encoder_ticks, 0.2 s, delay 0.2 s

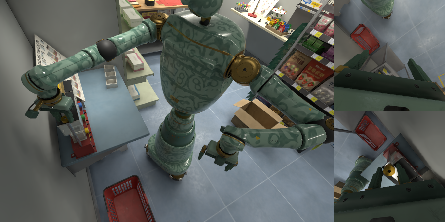R joints 83 9 -55 34 98 -123 -157, 632 -196 1094, 1 -1 -100, 63 -77 1, 38. L joints 40 86 -52 134 107 -98 98, 295 357 1025, 0 -1 -100, -34 94 -1, 110. Torso joints 428. Base. Camera 679 347 1680, -52 -37 -77, -68 73 10
2997,2149,1424,2437,3169,647,258,38,2502,3022,1458,3573,3262,938,3161,110,428,0,0,2048

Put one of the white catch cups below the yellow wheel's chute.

3010,2156,1373,2435,3207,666,243,23,2503,3023,1459,3573,3263,937,3161,110,428,0,0,2048
